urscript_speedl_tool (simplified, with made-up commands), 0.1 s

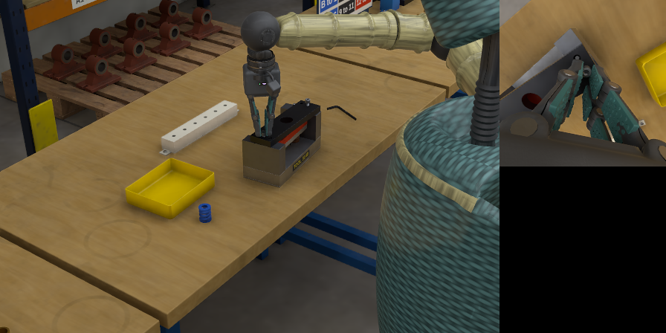R 6 909 1714, 0 100 0, -100 0 -8, 12. Base. Camera 1051, -1 51 86, 100 3 0

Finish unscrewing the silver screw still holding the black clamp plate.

speedl(in_tool([0.002, 0.024, -0.001, -0.01, -0.03, -1.95]), a=5)
rq_move(236)
set_base([0.000, 0.000, 0.00])
